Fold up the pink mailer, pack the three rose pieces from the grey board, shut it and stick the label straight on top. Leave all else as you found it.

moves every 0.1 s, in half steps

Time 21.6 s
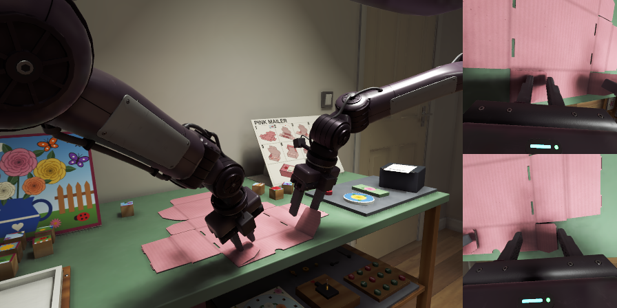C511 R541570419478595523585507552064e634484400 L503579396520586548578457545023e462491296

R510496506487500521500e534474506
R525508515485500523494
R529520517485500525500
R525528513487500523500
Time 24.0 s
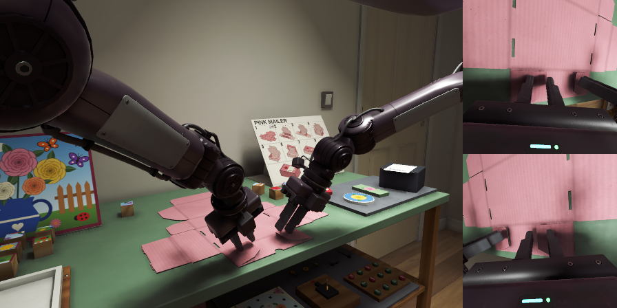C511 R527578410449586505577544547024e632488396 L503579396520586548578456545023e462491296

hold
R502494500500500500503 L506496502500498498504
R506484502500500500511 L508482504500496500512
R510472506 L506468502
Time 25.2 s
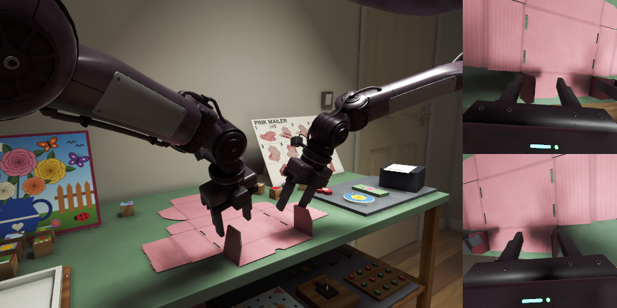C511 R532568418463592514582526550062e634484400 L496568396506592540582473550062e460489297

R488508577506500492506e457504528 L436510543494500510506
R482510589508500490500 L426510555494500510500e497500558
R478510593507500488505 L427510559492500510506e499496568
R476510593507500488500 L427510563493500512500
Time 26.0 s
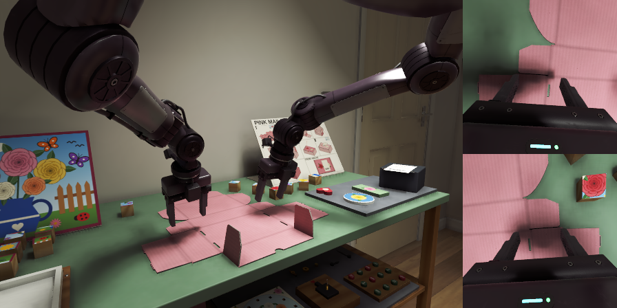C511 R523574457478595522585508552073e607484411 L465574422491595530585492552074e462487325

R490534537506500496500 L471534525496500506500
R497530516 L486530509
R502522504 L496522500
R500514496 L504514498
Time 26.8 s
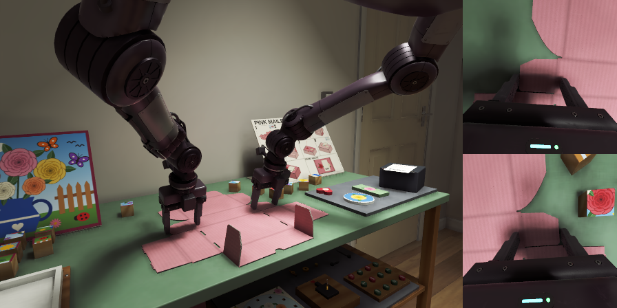C511 R521582462481595525585504552075e597485411 L462582426488595528585496552075e466486333

L508500504
L508500504502500498500
hold
L508500504502500500500
R494500494502500496500 L508498504498500504500
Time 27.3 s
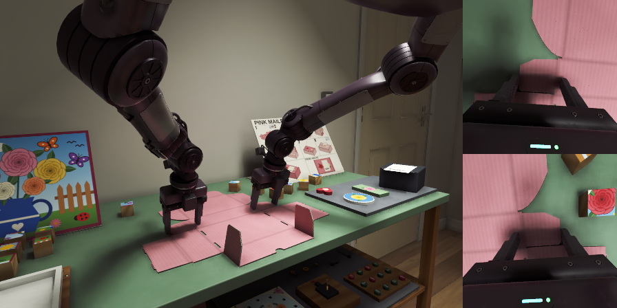C511 R521582462481595525585504552074e597485411 L462582426487595528585497552075e466487333

R494496494506500490500 L508496504494500508500
R494494494507500488500 L508494502493500514500
R494492494509500486500 L508490502493500514500
R492486494 L508484504496500508500
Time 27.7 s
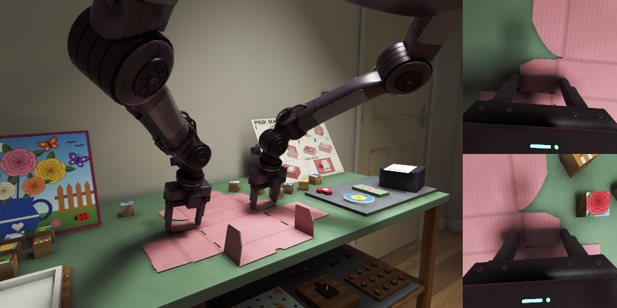C511 R520581462491595531585492552074e594484411 L462581426477595522585508552074e468486336

R492478492 L510476504500500500500
R487466489496500508500e508492510 L516466505504500492500e490494498
R485458485493500514500 L520460507507500488494
R481458485489498519500 L523460511511502483500
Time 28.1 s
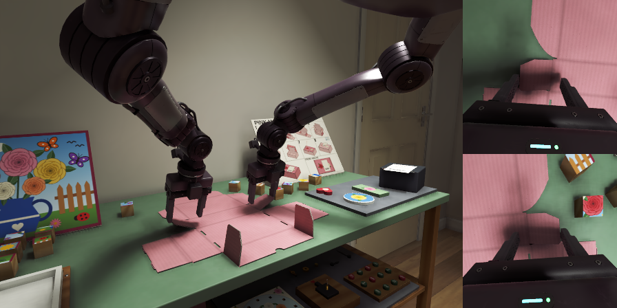C511 R519574461488595529586495552074e597483413 L464574427480595524585505553075e466486335

R481464485487498521500 L522464509513502479487
R487476489489500517500 L514474505515500477500
R498492496494500510500 L506488500515500475485
R510514504500500500500 L492504490515500475500
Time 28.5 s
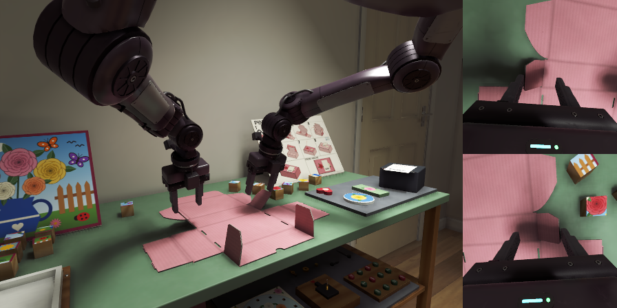C511 R517569460478595523585507552074e601483413 L465568428494594533584487552057e463486329

R521534511506500492500 L479516483515500473495
R523548511508500490500 L477528481515502473500
R516552507506500490500 L481534485515500475500
R508540502504500494500 L490530490513500481500
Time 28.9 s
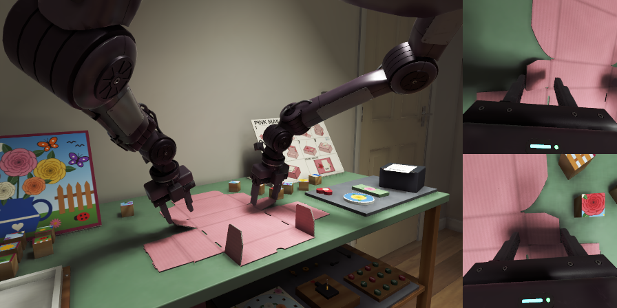C511 R521579462485595527585499552074e598484412 L461574425512590543580466549052e461487323

R502524498 L496520492511500485496
L504498500508500490500
R502510496 L516482507504500494495
R502510496500500498500 L523470513502500496500
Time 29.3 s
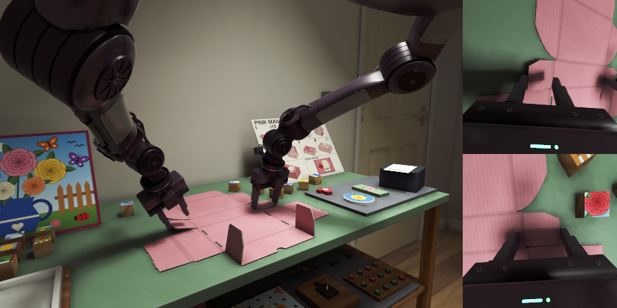C511 R521581463485595528585498552074e596484411 L460575424518586548577458547045e461487322

L533466519502500496491
L543468524
L553476528502502498490
L558490531
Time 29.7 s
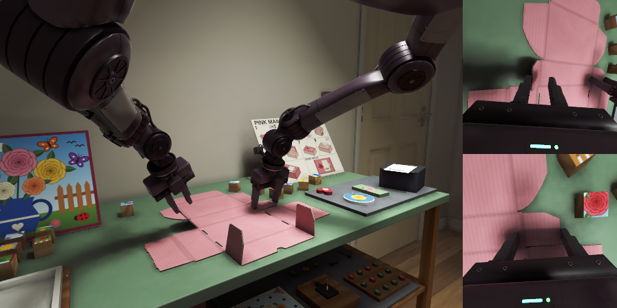C511 R521581463486595528585497552074e596484411 L464566428517586548577458548028e461487322

L558510531500502496496
L553530530e524504535
L543548522
L529562515
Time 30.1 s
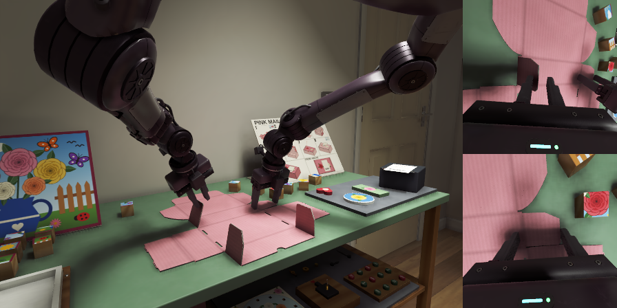C511 R521581463485595528585498552074e596484411 L476570434519586547577457547024e465488328

R502510496500500496493 L531536521
L523532511
R502508494500500500486 L516532505
R502500494494500510500 L508522502
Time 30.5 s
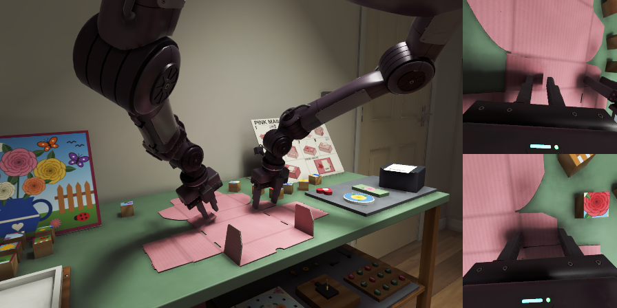C511 R521581463485595527585499552063e596484412 L481578437519586548577456547024e471489334

R500488494487500523490 L502510500
R496474494481500529500
R490466490479500533492
R485464489480500535500
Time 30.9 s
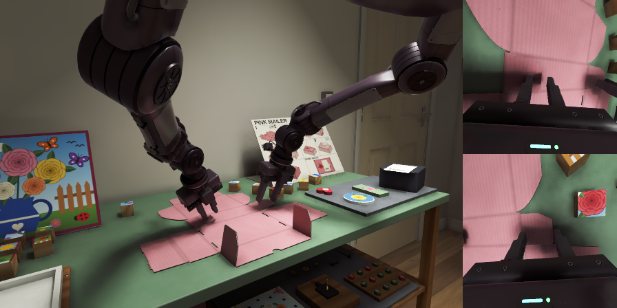C511 R522577463467593516584521550048e604484412 L480578438518586548577457547024e471489334

R479462485479498533493
R473462481483498527500
R465466476489498519490
R457476470495498512500e492500500
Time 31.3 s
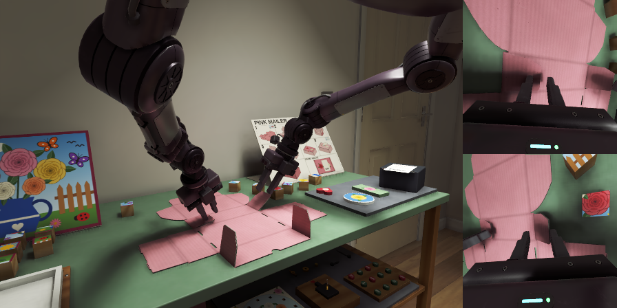C511 R520568462451587507578541547034e609484412 L480578438518586548577457547025e471489334

R450492466496498506491e482504499 L508508498
R446508462e470510495
R446526462
R454548466
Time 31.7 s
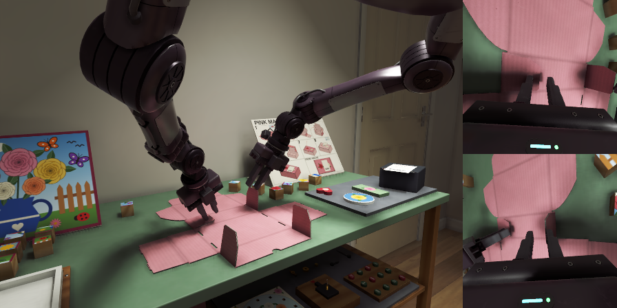C511 R509564455448585505576544548022e605484412 L480578437518585549577457547024e471489334

R469564475
R469550483
R477534485
R489528486
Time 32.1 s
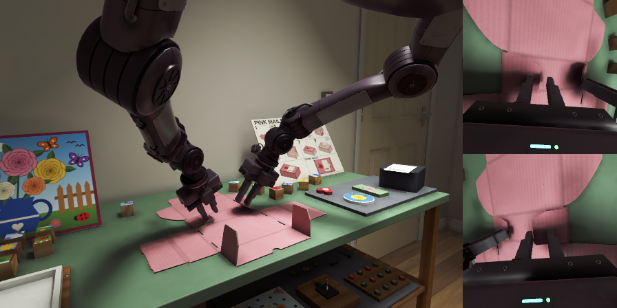C511 R502576451449586505577543547025e596487409 L480578438519586548577457547024e471489334

R498520490
R500510494
hold
hold
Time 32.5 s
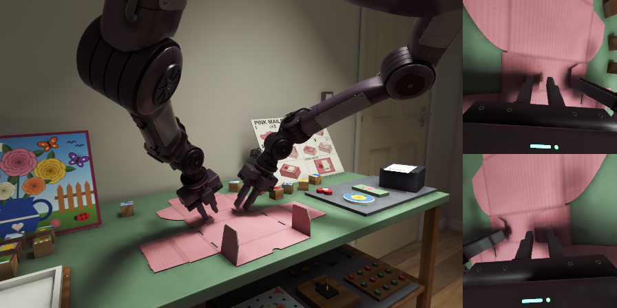C511 R502578451448586505577543547025e595487408 L480578438519586548577457547024e471489334

R500492502498500500503 L498496496500500498504
R498482506498500500511 L490482494500500498512
R502470510502500500500 L482468493498498500500
R510462508504500496520 L481462487498500504520
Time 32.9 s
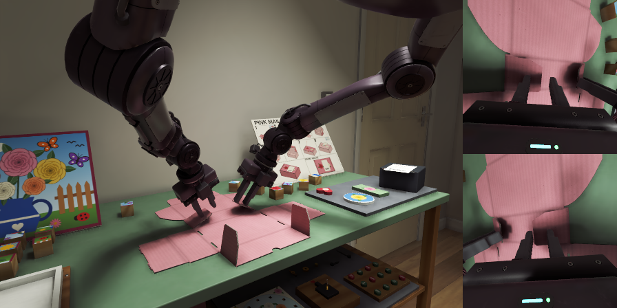C511 R502574452449586505577543548025e596487409 L478574437518586548577457548041e469489332

R518462507506500490500 L483462485494500510500
R520466509509500486527 L481466485491500514507
R518476507509500486500 L483474487491500516500
R518486503509500486514 L489486484491500514507
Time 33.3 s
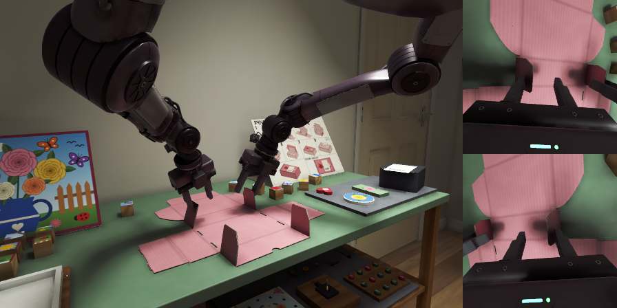C511 R506568454458590511581532550058e600485411 L474568434509590542581469550057e465488329

R530494489507500488500 L499494470493500512500
R545500476508500490506 L502500450492500510507e487500471
R569506471508500490500 L496506424492500510500e480502451
R587506476507500488507 L484508409494500510507e475500437
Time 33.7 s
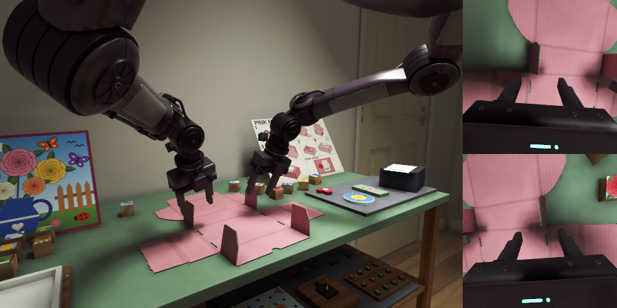C511 R518568450466593516583521551071e609486410 L473568421501593537583479551071e462488322

R598510489507500488500 L466512407493500512500
R600514507507500488503e560482501 L448514414493500512503
R601520517505500488500e554478504 L440520419493500512500
R595526522506500490500 L440524425492500510500
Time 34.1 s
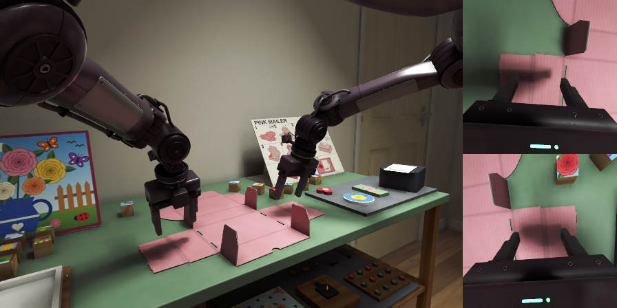C511 R540572452475595521585511552075e624482409 L461572403492594532585489552075e456486307

R573536517506498490500 L453534440492500508500
R549542510506500492500 L470542459494500508500
R524536503504500496500 L485538479
R510528500 L494528490
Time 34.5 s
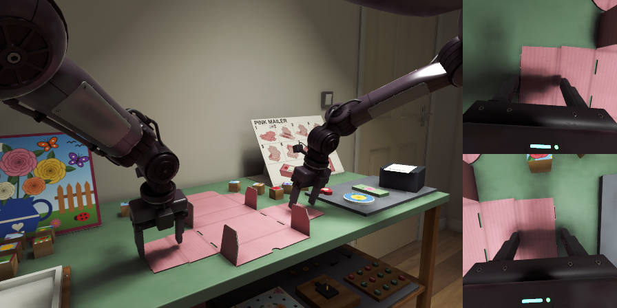C511 R549580454479595524585505553075e628482407 L455580395488595529585495553075e454485303

R500518498 L502518498
R496510494 L506510502
R492502492 L510502504
R487502489 L514500507
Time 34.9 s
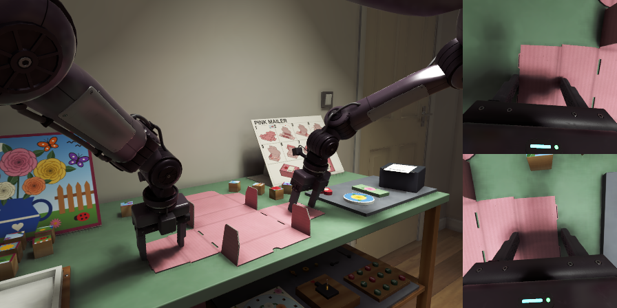C511 R548582454480595525585504553075e626482407 L457582396488595529585495553075e455486304

R487502489
L504500502
hold
hold
R492498492502500498500 L504498502498500504500
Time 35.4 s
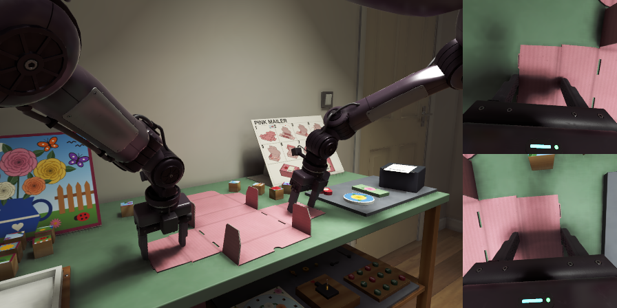C511 R548582453481595525585504552075e626483407 L457582396487595528585496553076e456486304

R492496492504500492500 L504494502494500508500
R492492492506500490500 L504490502494500510500
R492488492506500492500 L506488502494502510500
R492482492506498492500 L508482504494502510500
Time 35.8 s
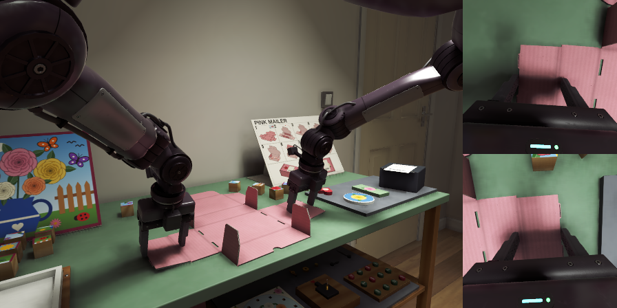C511 R548580453488595529585495552076e624483407 L456581396479595523585505553076e456487306

R490476490508498490500 L512476505494500510500
R485472489506500492500 L516470507496500508500
R481468485502500496500 L521466511498500504500
R475464481 L525464515e505502514
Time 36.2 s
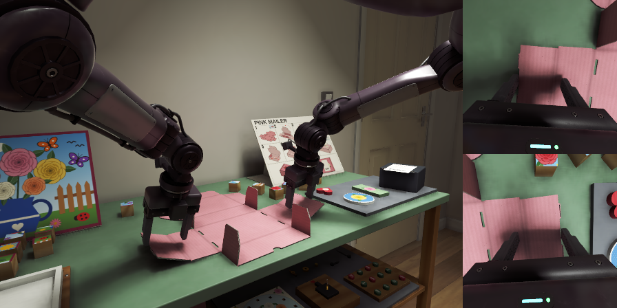C511 R546575452496594533584486552076e622484408 L458575397472594519584514553076e457487308

R471466479498498504500 L529466515502502498497
R473474481498498506500 L527472515504502494500
R477480485496500506497 L523480511
R490490492494500508500 L512490505504500494500
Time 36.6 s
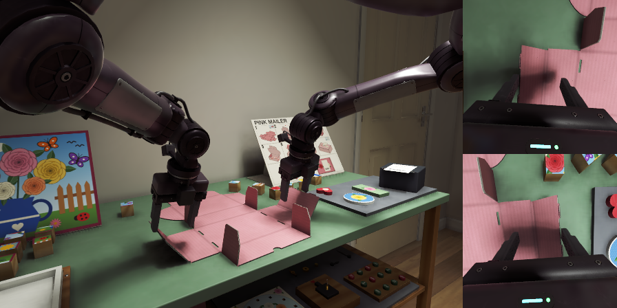C511 R542569449494594533584487552075e621484407 L462569400474594520584512552074e458488309

R502500500494500508496e508492506 L498500498506500492500
R518508509493500512500 L483510489507500488500
R527514515491500516500 L473514481509500484500
R529518515491500516500 L471518479511500483497
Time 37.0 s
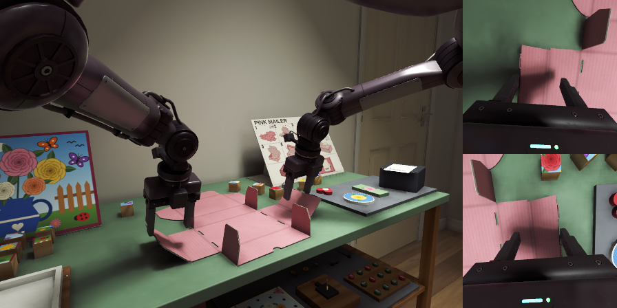C511 R545571451486595527585497552072e626482408 L459571398482595524585503553074e456487304

R523518513493500514500 L477518483511500487500
R514512505496500508500 L488510491506500494500
R506502502 L496502496
hold
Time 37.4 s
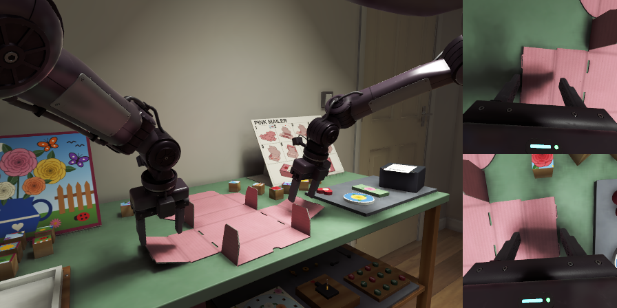C511 R548573453480595524585505553071e630481407 L456573396488595529585495553071e455485301

R502498500500500500500
hold
hold
R500498498
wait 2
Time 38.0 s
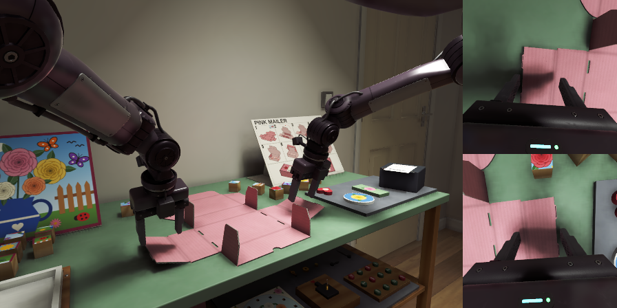C511 R548573453480595524585505553071e630481407 L456573396487595529585495553071e455485301

R500494496502486498509 L506488504500500500509
R498488494504472496513 L514474509500500500514
R498480490506462494500 L531462523498500500500
R497474482506454490517 L552462536496500500518e514514543
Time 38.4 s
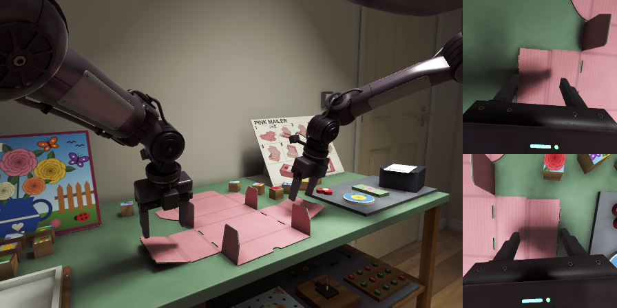C511 R548571452478595523574501567081e630479409 L459569398487595528585496553081e456486303

R495466476508446490500 L572472547
R494464466510440490504 L582488552496500500504
R496466456509438488500 L587498554
R496470446509436488504 L588502552496500500503
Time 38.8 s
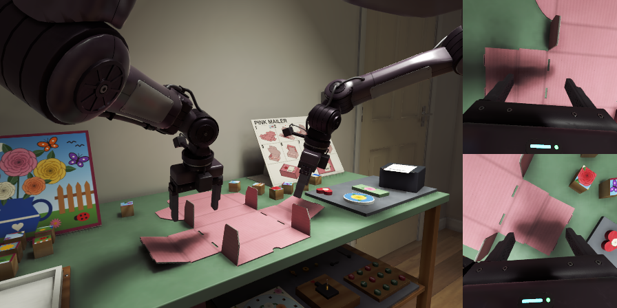C511 R546564445477596519537491592092e633474412 L476565410487596526585497553093e463491315

R495474442509436488500e503480516 L586506550
R495478440509436488503 L582516550498500500500
R489482440507438488500 L562540537498500500500
R481486441508440490500 L539556522498500500500e526492551
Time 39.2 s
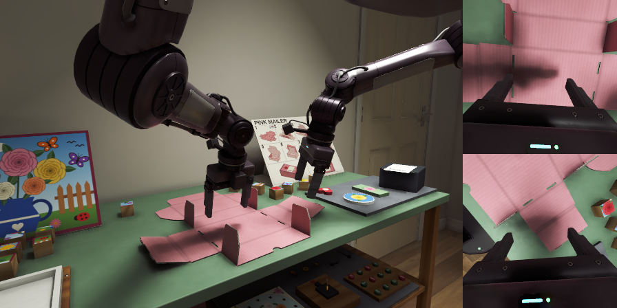C511 R545559433478596515488482598099e633471414 L494570421487596523585499553096e474493329

R473494443508446490500 L516552509
R468502447508454492500 L502536502500500500500
R474518459506464494500 L498528496
R483532475504474494500 L500520496
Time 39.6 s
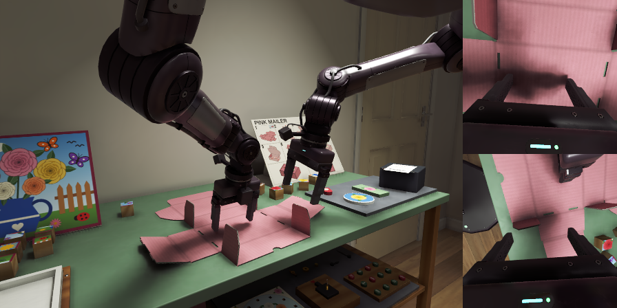C511 R539560422479597512453479586099e628473416 L496580422487597522585500553096e476492334

R491534486502486496500 L500514496
R498526494 L500510498
R500518498 L500510498
R498510500 L500514498
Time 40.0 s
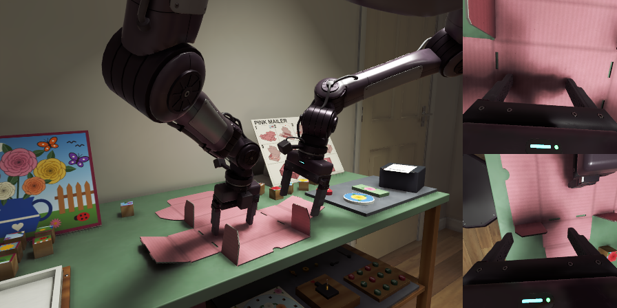C511 R538566421480597512447480582099e625475415 L496582422486597522585500553096e477492334

R492504508 L500518498
R487500519
R485492523
R487486523
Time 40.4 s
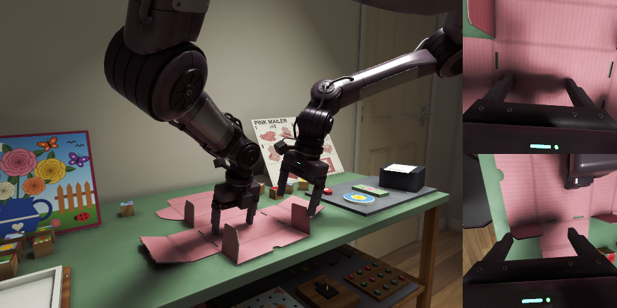C511 R536566423480597511447480582100e623475416 L496582422486597522585500553096e477492335

R481478529
R476476537
R468482550500500500500
R465490556496502498500
